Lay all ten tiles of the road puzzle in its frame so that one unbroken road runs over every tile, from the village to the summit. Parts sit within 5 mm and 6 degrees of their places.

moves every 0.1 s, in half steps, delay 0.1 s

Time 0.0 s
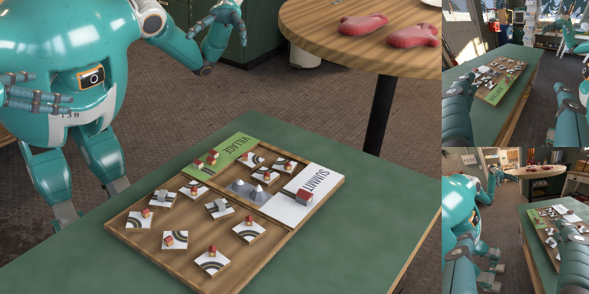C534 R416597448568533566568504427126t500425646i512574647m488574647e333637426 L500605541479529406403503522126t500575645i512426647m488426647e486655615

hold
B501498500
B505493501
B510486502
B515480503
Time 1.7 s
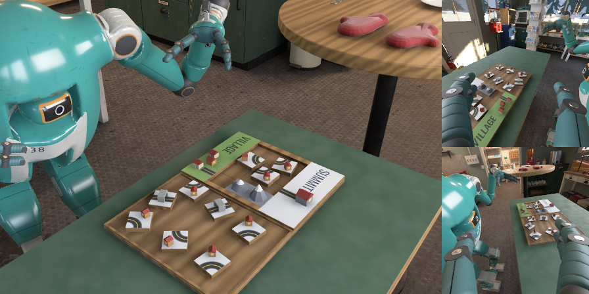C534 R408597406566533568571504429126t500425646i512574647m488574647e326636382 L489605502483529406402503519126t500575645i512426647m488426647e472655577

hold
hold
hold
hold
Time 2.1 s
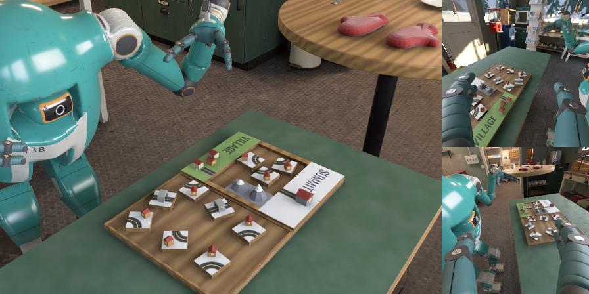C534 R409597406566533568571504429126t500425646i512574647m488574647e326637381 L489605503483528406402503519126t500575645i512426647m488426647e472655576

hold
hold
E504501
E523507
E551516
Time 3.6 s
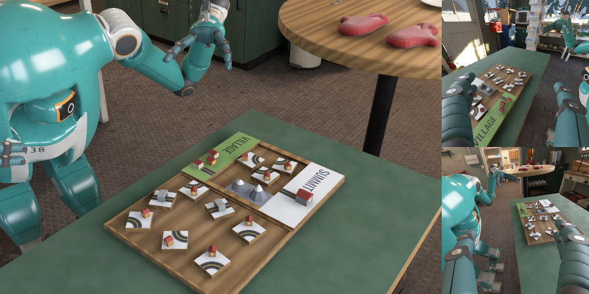C534 R409597406566533568571504429126t500425646i512574647m488574647e326637381 L489605502483529406402503519126t500575645i512426647m488426647e472655576

L506504492502496501500t500489500i500511500m500511500
L515508479505490503500t500488500i500512500m500512500
L527514463509484502500t500490500i500511500m500511500
L543524446514476504500t500493500i500511500m500511500
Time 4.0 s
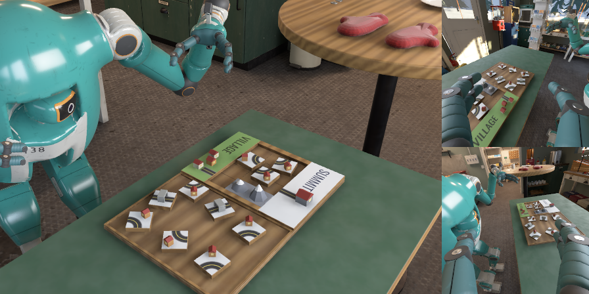C534 R409597406566533568571504429126t500425646i512574647m488574647e326637381 L492606499487531406401501514109t500564646i512437647m488437647e473655576

L554530435518468505500t500494500i500511500m500511500
L561536429523462506500t500494500i500511500m500511500
L565538429523460508500t500494500i500511500m500511500
L562540434523458508500t500493500i500511500m500511500
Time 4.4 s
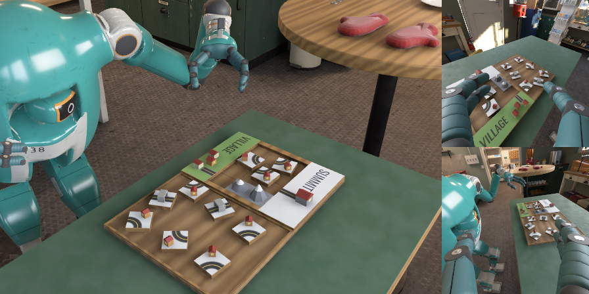C534 R409597406566533568571504429126t500425646i512574647m488574647e326636381 L504613485507544411401496490089t500556646i512450647m488450647e479649577

L560540439525458507500t500492500i500511500m500511500
L557538444525458507500t500491500i500512500m500512500
L555536451523458508500t500491500i500512500m500512500
L548536457523458508500t500491500i500505500m500505500e565430458
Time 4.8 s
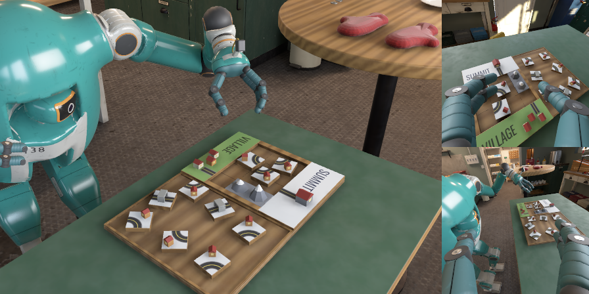C534 R409597406566533568571504429126t500425646i512574647m488574647e326636381 L519623471531562428410495457062t500545646i512466647m488466647e496633572

L543534463525458507500t500491500i500506500m500506500e565424450
L539532468525458507500t500489500e559418446
L533528472525458507500t500499499i500502499m500502499e554422435
L528526475525458507500t500492498i500508498m500508498e548440420
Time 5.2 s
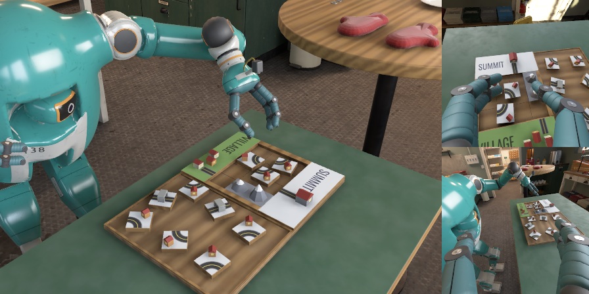C534 R409597406566533568571504429126t500425646i512574647m488574647e326636381 L527629465545574449425500434047t500535646i512470647m488470647e506620564

L521524479523460508500t500496500i500501500m500501500e538462414
L513520480523460508500t500495500e532472410
L507516481525460507500t500496500i500501500m500501500e527474405
L503512482523464506500t500499500i500499500m500499500e518476412
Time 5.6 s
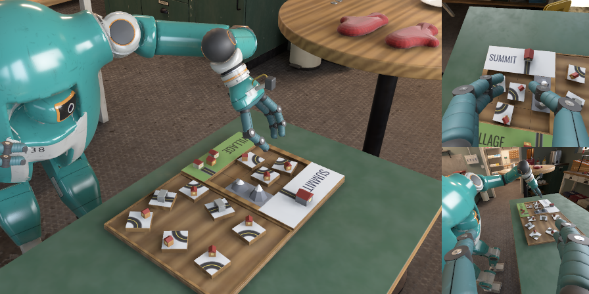C534 R409597406566533568571504429126t500425646i512574647m488574647e326636381 L531634462551583478449509415041t500531645i512473647m488473647e515611546

L498508484520468505500e513478428
L495506489516476504500e508484440
L495502491509484504500e504490462
L496502495505490503500e502492477
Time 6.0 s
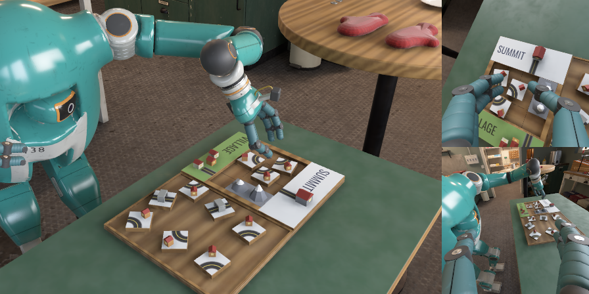C534 R409598406566533568571505429126t500425646i512574647m488574647e326637381 L531636459551586501468520407040t500530645i512472646m488472646e518606530

Li500499500m500499500
hold
L500498500500500500500
L500500500
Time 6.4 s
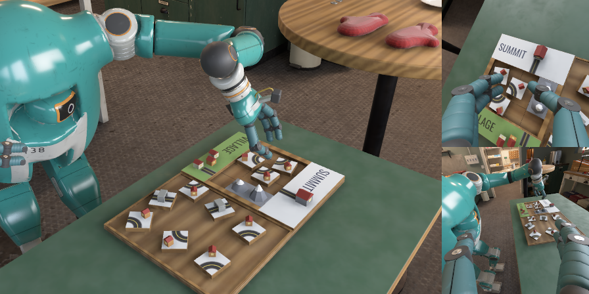C534 R409597406566533568571504429126t500425646i512574647m488574647e326637381 L530636459550587504471521407041t500530645i512472646m488472646e518605527

hold
hold
L500498500t500492500i500508500m500508500e501488502
L500494500501500502500t500497500i500502500m500502500e501480504
L501496498501498504500t500488497i500509498m500509498e501482498
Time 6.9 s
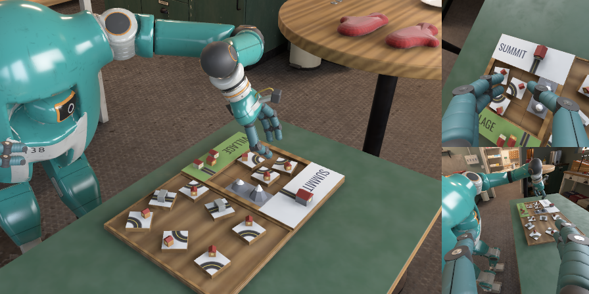C534 R409597406566533568571504429126t500425646i512574647m488574647e326636381 L530635459550587504471521407032t500525645i512476646m488476646e518603527

L501508496500496506500t500495500i500505500m500505500e501488496
L501536496500498506500e500492506
L501560498499498504500t500499501i500503501m500503501e499492513
L500568500t500495499i500504499m500504499e500496508
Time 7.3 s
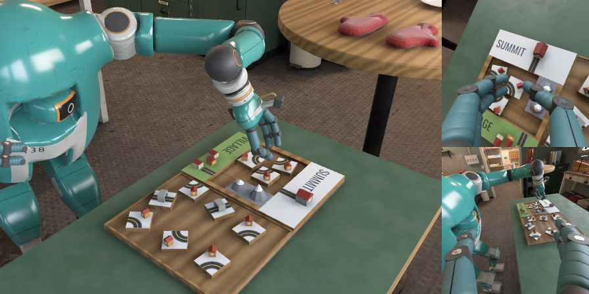C534 R409597406566533568571504429126t500425646i512574647m488574647e326636381 L531640458546588505471520406023t500520645i512480646m488480646e518601527

L499558502501500502500t500484494i500512496m500512496e500508508
L500530500t500497499i500503499m500503499e500508506
Lt500493498i500506499m500506499e500502500
L500502500t500508504i500495503m500495503
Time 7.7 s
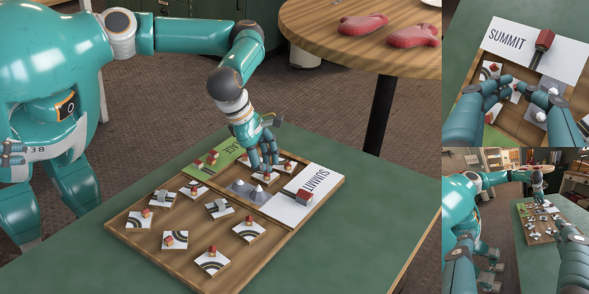C534 R409597406566533568571504429126t500425646i512574647m488574647e326636381 L531650458546589505472520406007t500511642i512487644m488487644e518602528

Lt500507503i500495502m500495502
hold
hold
hold
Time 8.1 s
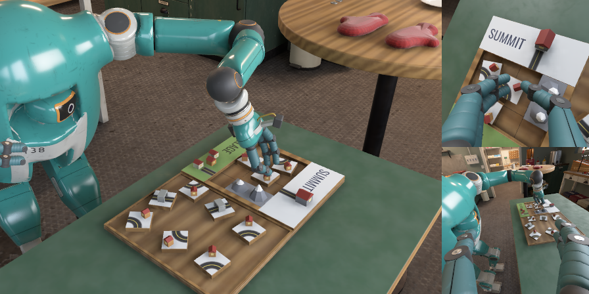C534 R409597406566533568571504429126t500425646i512574647m488574647e326637381 L531650458546589505472520406018t500518645i512483647m488483646e518602528

hold
L499506498
L499512498
L499520498
L500522500t500496500i500504500m500504500
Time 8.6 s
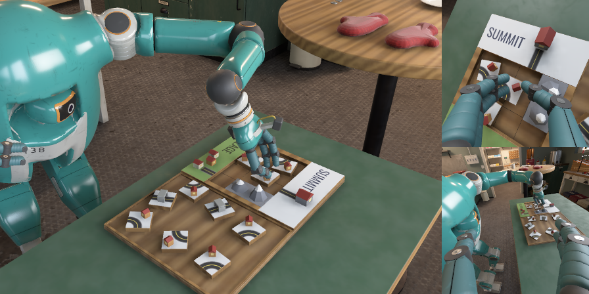C534 R409597406566533568571504429126t500425646i512574647m488574647e326637381 L531652458545589505472520406018t500518645i512483647m488483647e518602528

L500518500t500495500i500505500m500505500
L500510500t500495500i500505500m500505500
L500504500t500499500i500501500m500501500
L500502500t500497499i500502499m500503499
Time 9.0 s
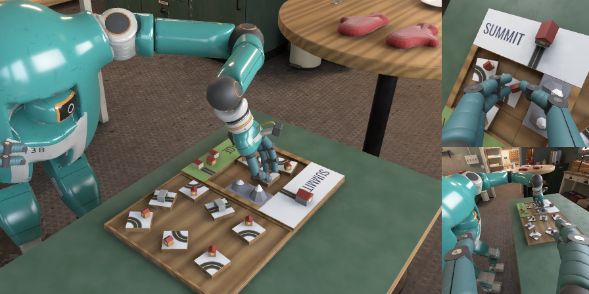C534 R409597406566533568571504429126t500425646i512574647m488574647e326637381 L531655458546589505472520406010t500514646i512487647m488486647e518604528

hold
Lt500495498i500503499m500504498
Lm500504499
hold
L500498500t500497499
L500484500
L496466499m500505498
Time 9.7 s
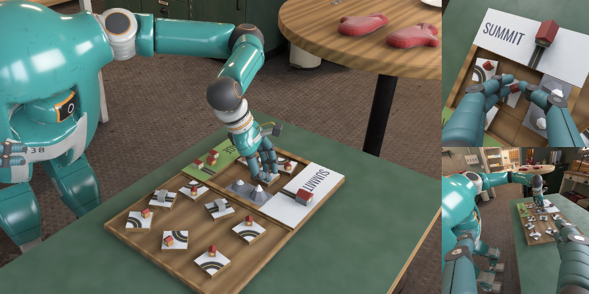C534 R409597406566533568571504429126t500425646i512574647m488574647e326637381 L531655458545589505472520406007t500513645i512490645m488486647e518604528

L480446497502500501500e502472491
L463436496505498503500e502456479
L438452493506498507500e501452466
L416480491507498509500e498456455
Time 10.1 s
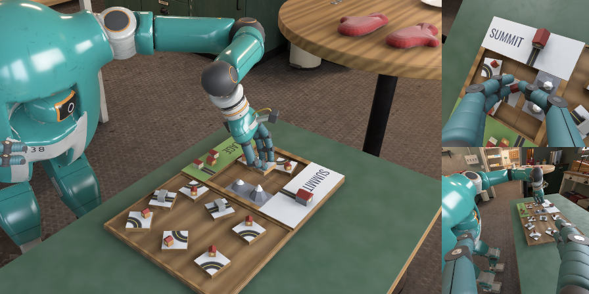C534 R409597406566533568571504429126t500425646i512574647m488574647e326636381 L526645457545589506472521406007t500513645i512490645m488486647e518598526

L414512489507498509500e497468453
L425538492507498509500e496478455
L451542495506498507500e497496468
L474530497e499508482
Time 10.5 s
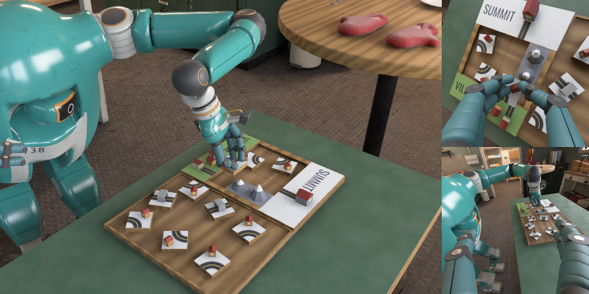C534 R409597406566533568571504429126t500425646i512574647m488574647e326636381 L508647455539591512472524407007t500513645i512490645m488486647e518591515

L489518499e500510494
Le499502498
hold
hold
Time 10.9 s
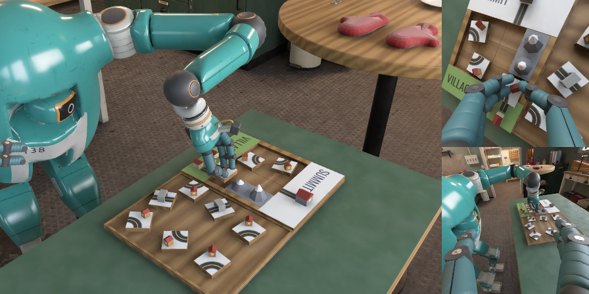C534 R409597406566533568571504429126t500425646i512574647m488574647e326636381 L506650455538592512472524407007t500513645i512490645m488486647e518592514

hold
hold
L501506498505500503500
L501514496510502505500e498496486
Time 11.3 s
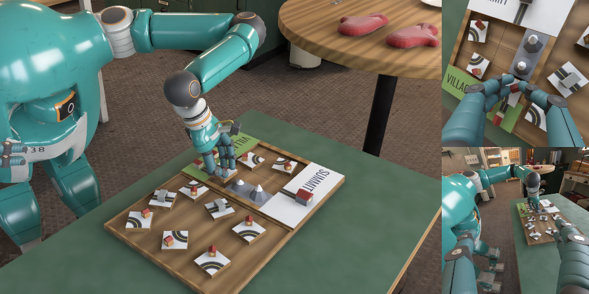C534 R409597406566533568571504429126t500425646i512574647m488574647e326637381 L506650455538592513472525407007t500513645i512490645m488486647e518592514

L501518498508502506500e496492487
L499516498e498492492
L501512498
L505506496499500498500
